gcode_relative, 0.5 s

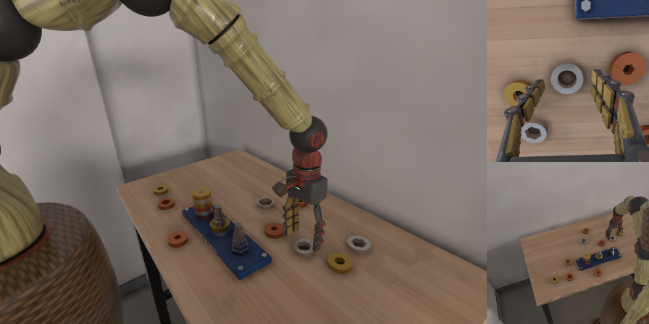R 550 -378 50, 0 1 -100, 31 95 1, 76. Base. Camera 3 -643 533, 70 58 -41, 62 -79 -6

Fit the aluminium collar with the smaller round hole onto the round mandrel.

G91 G1 X0.4 Y-0.3 Z-25.4 A0.0 B0.0 C0.0 S39.7
